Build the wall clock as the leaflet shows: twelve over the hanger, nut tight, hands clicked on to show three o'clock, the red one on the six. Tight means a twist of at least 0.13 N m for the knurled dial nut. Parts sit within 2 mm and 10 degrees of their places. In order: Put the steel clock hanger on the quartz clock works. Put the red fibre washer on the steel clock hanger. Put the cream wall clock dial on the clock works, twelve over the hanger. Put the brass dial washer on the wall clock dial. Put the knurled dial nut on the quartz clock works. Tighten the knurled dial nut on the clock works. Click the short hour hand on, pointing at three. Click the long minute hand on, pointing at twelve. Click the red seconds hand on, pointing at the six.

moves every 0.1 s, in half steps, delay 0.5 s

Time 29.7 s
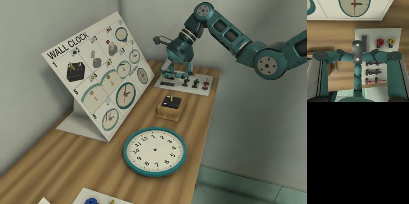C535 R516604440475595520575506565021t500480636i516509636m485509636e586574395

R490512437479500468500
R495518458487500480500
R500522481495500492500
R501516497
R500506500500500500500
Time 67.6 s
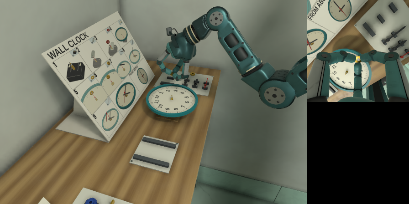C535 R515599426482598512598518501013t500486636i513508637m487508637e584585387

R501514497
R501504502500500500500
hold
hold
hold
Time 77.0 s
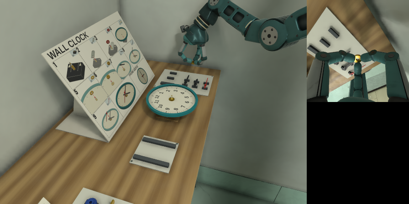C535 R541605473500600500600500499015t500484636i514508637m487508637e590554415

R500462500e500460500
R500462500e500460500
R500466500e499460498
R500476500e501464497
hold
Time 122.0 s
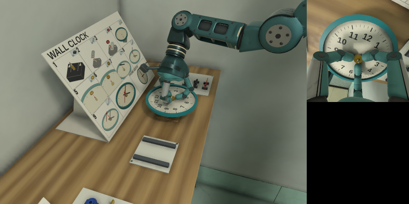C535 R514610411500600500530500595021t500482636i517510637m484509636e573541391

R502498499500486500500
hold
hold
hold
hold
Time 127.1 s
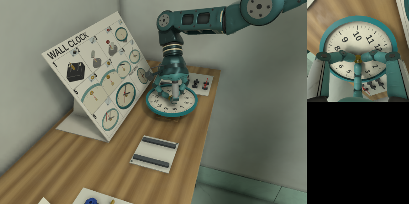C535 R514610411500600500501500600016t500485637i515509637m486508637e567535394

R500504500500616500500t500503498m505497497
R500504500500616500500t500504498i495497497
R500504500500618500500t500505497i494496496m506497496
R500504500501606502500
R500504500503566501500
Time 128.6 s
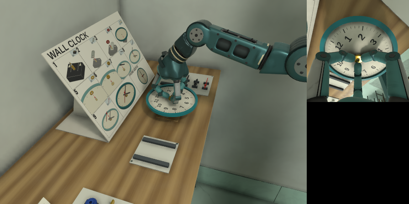C535 R514610411499600499596500472015t500484636i514508636m487508636e589557375

R498498501499384503500i500500501
R498498501499384503500m499501500
R500498500498388501500
R500498500500408500500
R500500500500430500500t500500501
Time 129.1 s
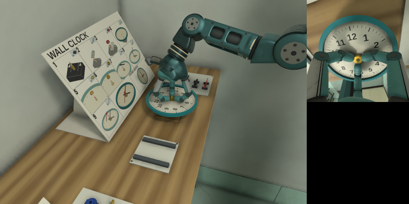C535 R514610411501600500579500562020t500482636i516509636m485509636e582551384

R500500500500442500500
R500498500500448500500
R502498499500464500500
R502500499
hold
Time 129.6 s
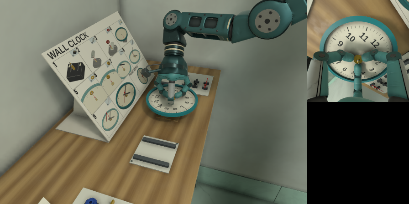C535 R514610411500600500502500600020t500481636i516509637m484509636e568535393

hold
hold
R500500500500504500500t500505500i495497500m504498501
R500500500500512500500
R500500500500536500500t500505500i498499500
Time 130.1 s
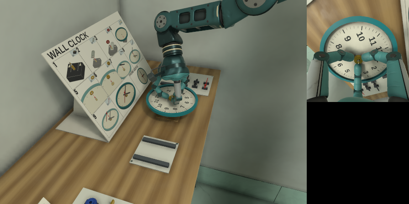C535 R514610411500600499476500597020t500481637i516509637m484509636e561525396

R502502499500558500500t500500499i498499499m501499499
R502502499500570500500t500502498i496498497m504498497
R502504499499586498500t500503497i494497496m506497496
R500504500499604498500
R502504499500614500500
R502504499500618500500
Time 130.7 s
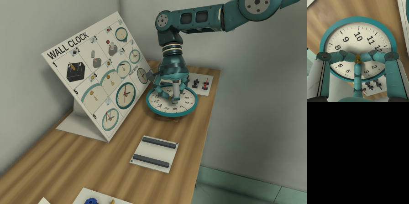C535 R514610411500600500493500600015t500485637i514508638m485509638e567534394

R503504498500618500500t500504497i494496496m506496495
R502504499500618500500
R502504499500618500500t500506497i492495495m506496496
R501504497500614500500
R499504498501580502500
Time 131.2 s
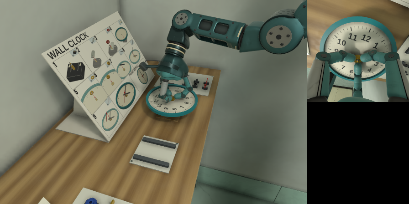C535 R514610411500600500571500571015t500485636i514508636m486508637e582550385

R500504500501536502500
hold
hold
R502502499500496500500t500504497i494496496m506496496
R502502499500486500500t500502499i497498499m503498499
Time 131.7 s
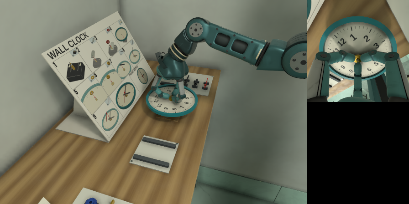C535 R514609411500600499597500478015t500485636i514508637m486508636e588557375

R502502499499450498500t500499500i501500500m499500500
R502502499502410499500
R502502499500388500500t500498500i502501500m498501500
R500502500498384501500t500497500i503502500m497502500
R498502501498384501500m498501500
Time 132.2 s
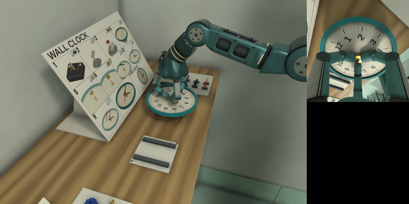C535 R514609411499600499596501473015t500485636i514508637m486508636e589557375

R498500501499384503500
R498498501499386503500
R498498501500388500500
R500498500500404500500
R500498500500422500500
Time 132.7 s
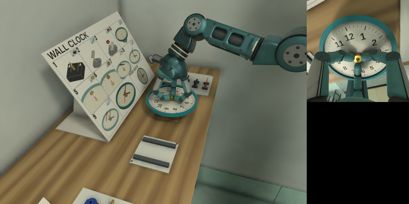C535 R514610411501600500590500544019t500482636i515509637m485509637e584553382

R500500500500432500500i499500500
R500498500500450500500
R502498499500474500500
hold
hold
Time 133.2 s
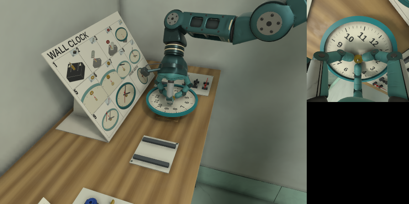C535 R514610411500600500506500600022t500481636i517510637m484509637e567535394

hold
Rt500504500i496498500m504498500
R500502500t500505500i495497500
Rt500505500m504497500
Rt500504500i500500499m500500499
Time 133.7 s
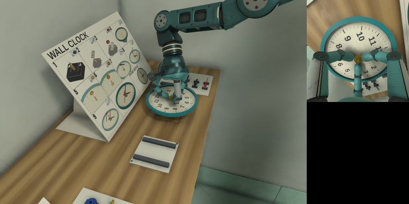C535 R514609411500600500476500597021t500481636i516509637m484509637e561526396

Rt500499500i499499499m501499499
Rt500502498i494497496m506497496
Rt500503497i493496496
Rm507496496
Rt500504497i492495495
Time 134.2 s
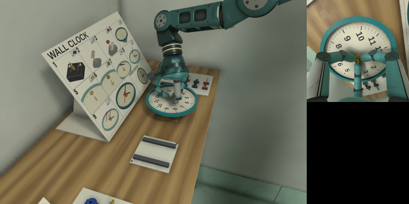C535 R514609411500600500477500597015t500485637i514508637m486508637e561526396

R502504499m508495495
Rt500505496i491495494m509495494
Ri490494494m510494494
Rt500506496i489494493m510494493
Rm511494493
Rt500507495i488493492m512493492
hold
Rt500508495i487492491m513493491
hold
Rt500509494i485492490m514492490
hold
Rt500510493i484491488m515491489
Rm516491488
R500504500500508500500t500511492i483490487m517490487
R500504500500528500500
R502504499499546498500t500512492i482490486m518490486
R503504501499558498500t500512491i481489485
R503504501500570500500t500513491m519489485
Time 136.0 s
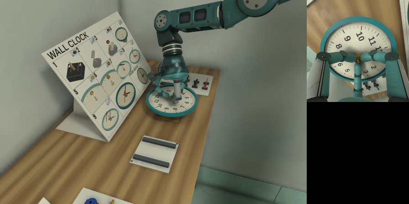C535 R514610411500600500477500597015t500486636i514508637m486508636e561526396

R503504501500580500500
R503504501500586500500
R503504501500586500500
R503504501498586501500
R503504501498586501500
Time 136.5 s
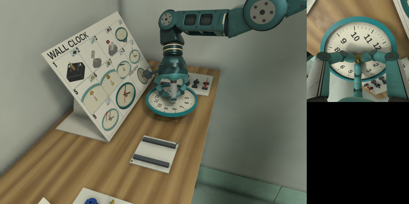C535 R514610411500600500510500600015t500486636i514508637m486508636e570538392

R504504500500588500500
R503504498499588498500
R503504498499588498500
R503504498500586500500
R502506499500586500500
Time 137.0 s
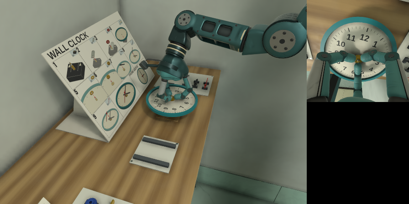C535 R513609411500600500569500572015t500486636i514508637m486508637e580549386

R502506499500578500500
R502504499500548500500
hold
hold
hold
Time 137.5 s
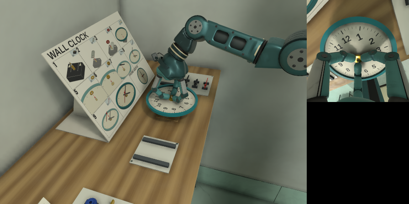C535 R514609411500600500600500498015t500485637i514508637m486508637e588556377

R500500500500500500500
hold
hold
hold
Rt500511492i485491488m515492488
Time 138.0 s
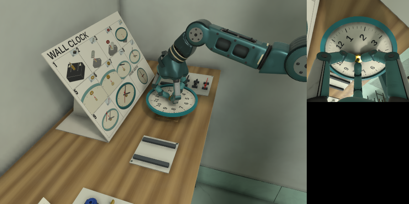C535 R514609411500600500596500470015t500485637i514508637m486508637e589557375

Rt500504498i494497497m505497497
Rt500499500i501500500m499500500
Rt500498500m499501500
Rt500497500i502501500m498501500
Rt500497500i503502500m497502500
Rt500497500
Ri501501500
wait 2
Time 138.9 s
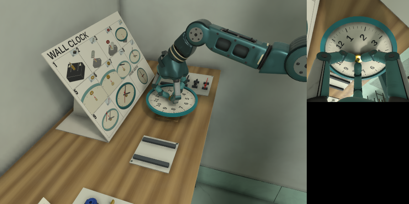C535 R514609411500600500596500471015t500485637i514508637m486508637e589557375

Rt500504500i497498500m503498500
R500502500t500506500i495497500m505497500
R502504499500502500500
Rt500505499m505497499
Rt500503497i495497496m505497496
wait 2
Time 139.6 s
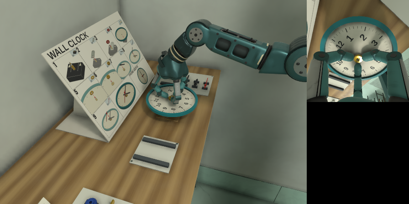C535 R514609411500600500596500471021t500481637i516509637m483510637e589557375

R502504499
R502504499
hold
R503506501
hold
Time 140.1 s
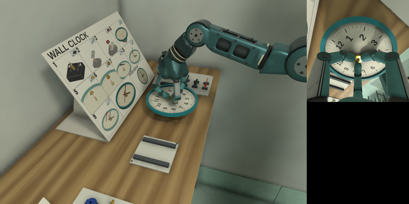C535 R514610411499600500595500470015t500485637i514508637m486508637e589557375

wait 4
R502504499499480498500
R502504499499460498500
R502506499500440500500
R502506499500426500500
R502506499500410500500
R502506499499398498500
R502506499497390499500t500505498i494496497m506497497
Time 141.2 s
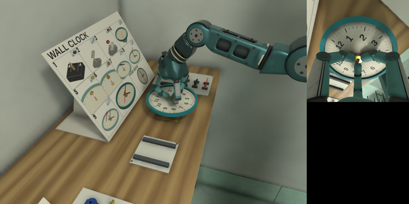C535 R514610411500600500597500474015t500485636i514508636m486508636e589557375

R502506499498384501500
R502506499498380501500t500505497i492495496m507496496
R502506499497382499500
R503506498499398498500t500507496i492495494m509495494
R502506499500414500500
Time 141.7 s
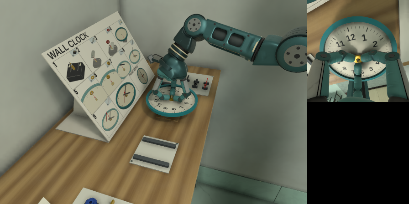C535 R514610411500600500587499550015t500484636i514508636m486508636e582551384

R501506497499430498500i490494494m510494494
R502506496499456498500t500508496i489493493m511494493
hold
R503506498t500509495i488493492m512493492
Rt500509494m513492491
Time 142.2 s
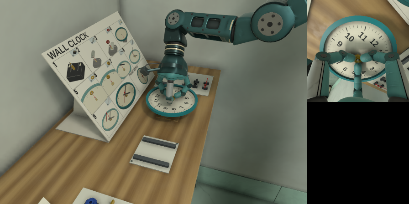C535 R514610411499600500508500600015t500485636i514508636m486508636e567535394

R500500500500500500500t500510494i487492491m513492490
Rt500510493i487492490m514491489
Rt500511493i486491490m515491489
Ri485491489m515491488
Rt500512492i485491488m516490487
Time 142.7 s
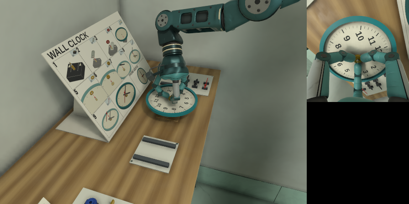C535 R514610411500600500483500599015t500485636i514508636m486508636e562528395

Rt500507496i491495494m509494494
Rt500501499i499499499m501499499
Rt500499500i501500500m499500500
Rt500498500i502501500m498501500
Rt500497500i503501500m498501500
Rt500497500m497501500
hold
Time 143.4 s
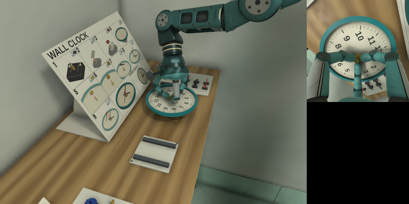C535 R514610411499600500483500599015t500484636i514508636m486508637e563528395

hold
hold
hold
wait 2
R502502499500502500500
R505502497499512498500
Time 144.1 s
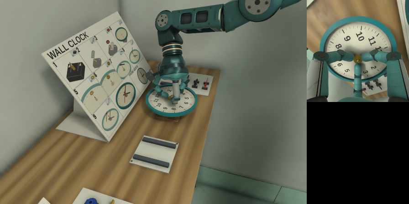C535 R514610411500600500483500599021t500481637i516509637m483510637e563528395

R505502497499544498500
R503500501500576500500
R503500501500596500500
R502500499500606500500
R501500497500612500500
